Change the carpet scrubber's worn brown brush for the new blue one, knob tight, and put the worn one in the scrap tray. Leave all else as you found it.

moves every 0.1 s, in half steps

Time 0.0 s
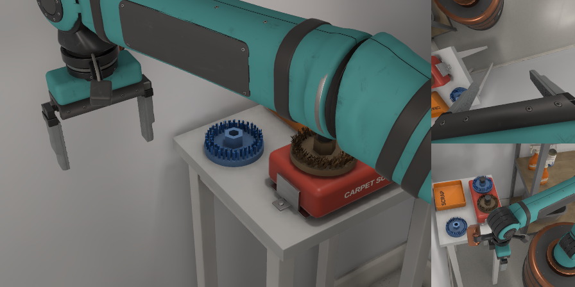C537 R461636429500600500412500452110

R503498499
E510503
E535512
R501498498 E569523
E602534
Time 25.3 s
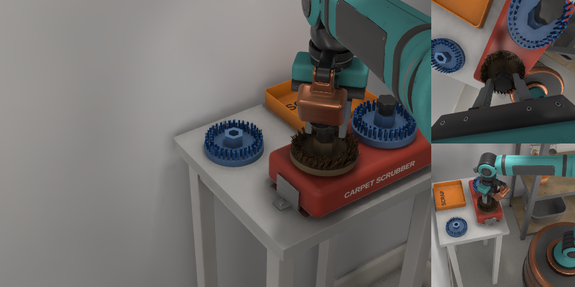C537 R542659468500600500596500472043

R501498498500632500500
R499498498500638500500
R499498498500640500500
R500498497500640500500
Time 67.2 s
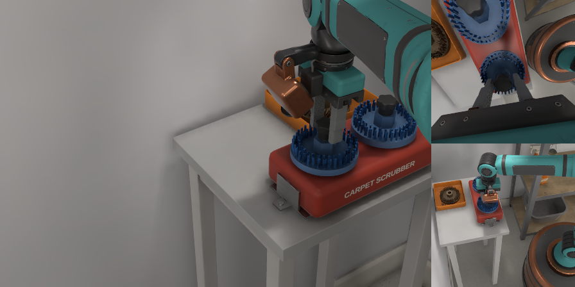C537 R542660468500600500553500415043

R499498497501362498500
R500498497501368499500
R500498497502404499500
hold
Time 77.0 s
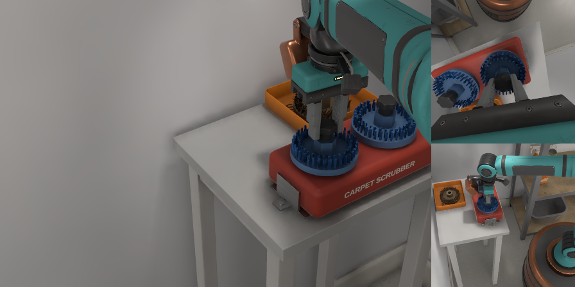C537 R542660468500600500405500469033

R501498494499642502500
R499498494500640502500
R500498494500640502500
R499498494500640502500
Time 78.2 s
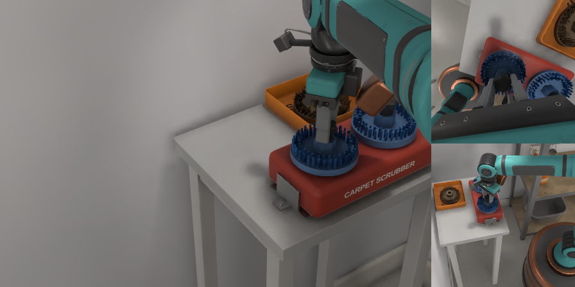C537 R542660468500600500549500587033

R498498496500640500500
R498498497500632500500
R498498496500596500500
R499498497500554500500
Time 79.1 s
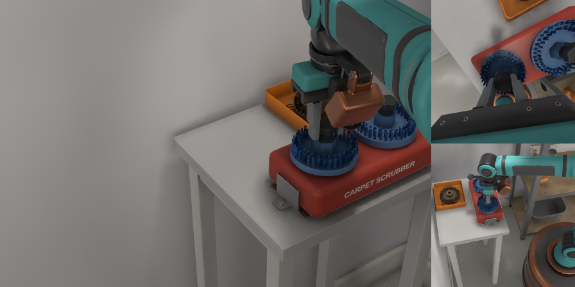C537 R542660468500600500594500533033

R499498497500450500500
R499498497500412500500
R501498498500386500500
R501498498500370500500
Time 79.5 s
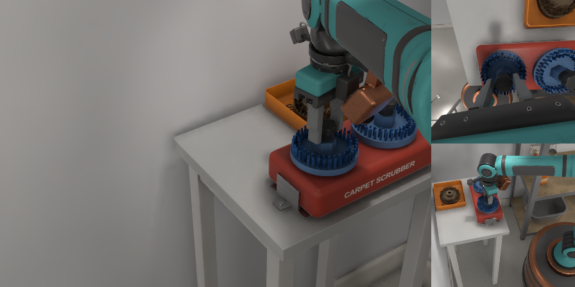C537 R542660468500600500568500574043

R500498497500362500500
R500498497502360499500
R499498498502360499500
R500498498502360500500
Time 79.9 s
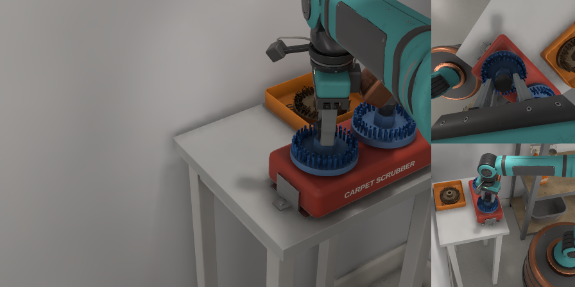C537 R542660468500600500495500600043

R500498498500360500500
R500498498500360500500
R501498498500360500500
R499496497502360501500
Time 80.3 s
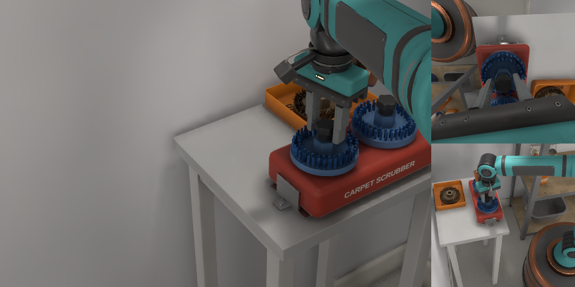C537 R542660468500600500425500566043

R500496497501360501500
R500498497501360502500
R501498497500360500500
R500498498500358500500
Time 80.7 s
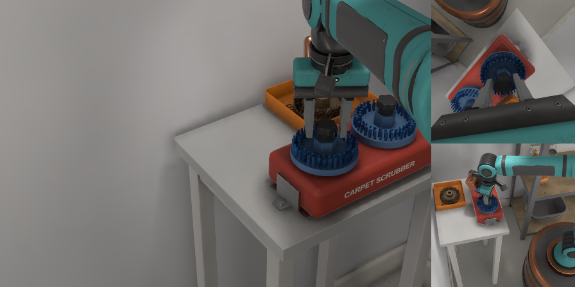C537 R542660468500600500400500503043

R500498498502358500500
R500498498502360500500
R501498498502360501500
R501498498500360500500
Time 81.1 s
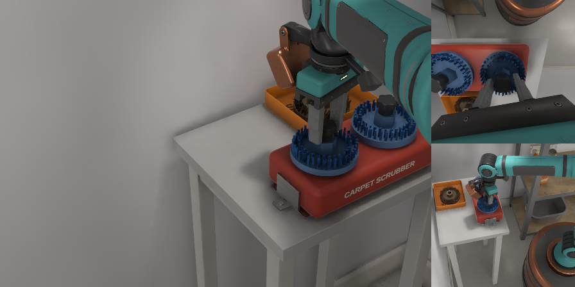C537 R542660468500600500428500430043

R500498497500360500500
R501498497500360500500
R499496498500360500500
R500496498500360500500
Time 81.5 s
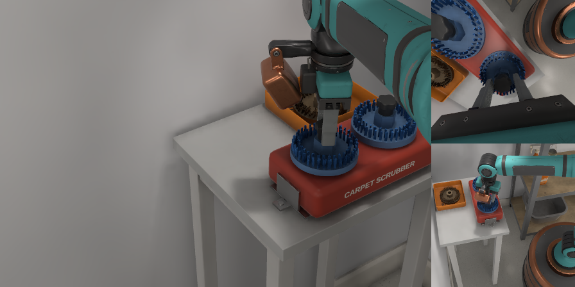C537 R542660468500600500510500401043

R500498498500360500500
R500498498500360500500
R501498498500358500500
R501498498501358498500
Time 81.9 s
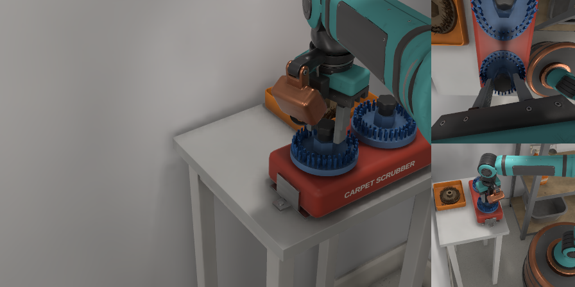C537 R542660468500600500579500438043

R500498497501366499500
R499498498502404499500
R499498498500448500500
hold
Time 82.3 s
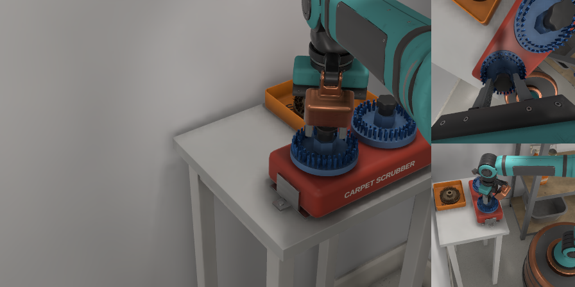C537 R542660468500600500599500485043

hold
hold
hold
R500498498500524500481
R500498498500550500500
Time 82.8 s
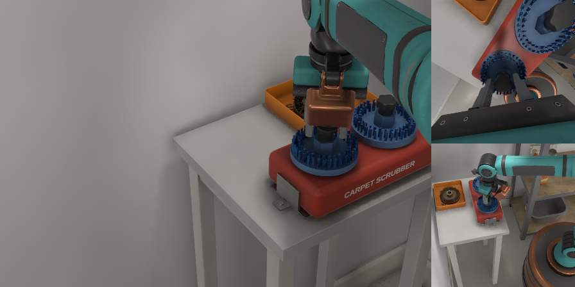C537 R542660468500600500599500484039

R500498498500586500500
R500498498500612500500
R501498497500630500500
R501498497500638500500
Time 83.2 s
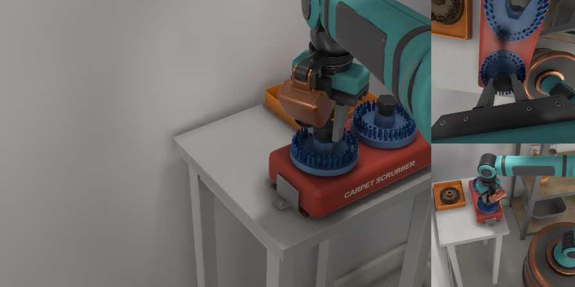C537 R542660468500600500575500434033

R500498497500640500500
R501498496500642500500
R502498496500640500500
R501498496500640500500
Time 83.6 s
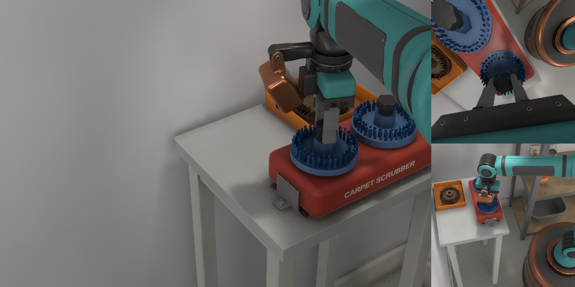C537 R542660468500600500505500400033

R502498496500640500500
R501498496500642500500
R501498496500642500500
R501498494500642500500
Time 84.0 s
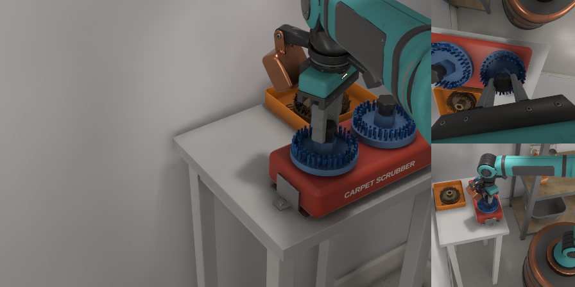C537 R542660468500600500432500427033

R500498494500640500500
R501498496500640500500
R501498494499640502500
R499498494500640502500
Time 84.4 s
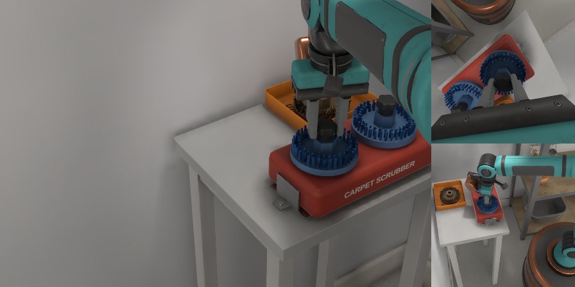C537 R542661468500600500400500498033

R500498494500640502500
R499498494500640502500
R500498494501642502500
R498498494501642502500
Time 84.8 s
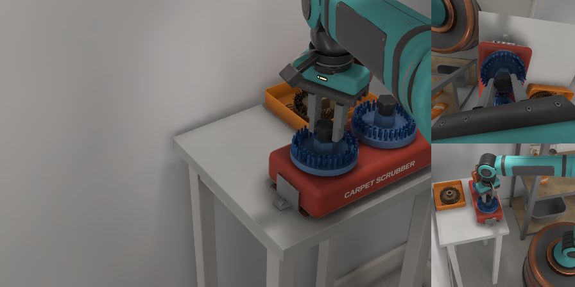C537 R542661468500600500429500570033

R499498496501640501500
R499498494502640501500
R498498495500640500500
R499498496500640500500
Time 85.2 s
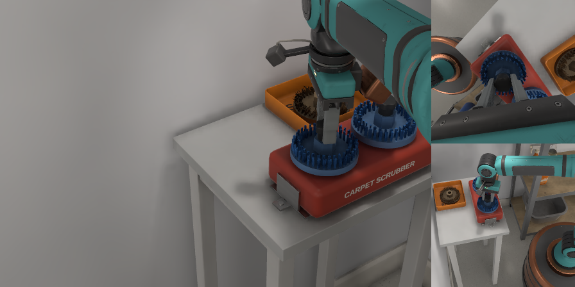C537 R542661468500600500491500600033

R498498496500640500500
R499498496500640500500
R498498496500642500500
R498498497500634500500
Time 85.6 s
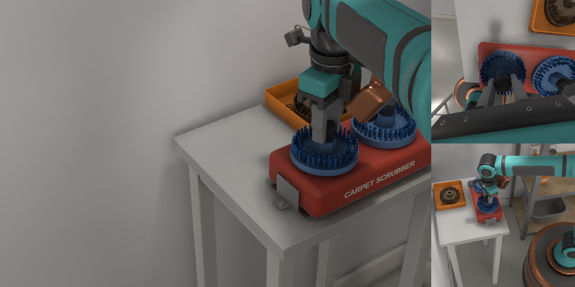C537 R542661468500600500572500569033

R498498496500596500500
R499498497500554500500
hold
hold
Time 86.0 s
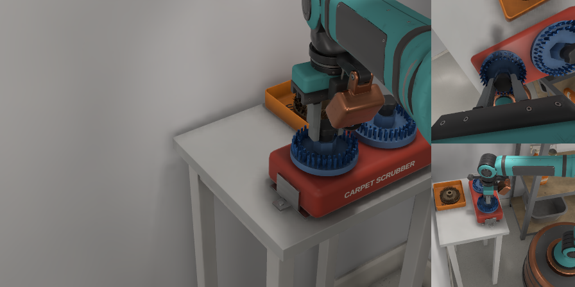C537 R542661468500600500594500533033

hold
hold
R499498497500476500510
R499498497502450501500
R499498497502412501500
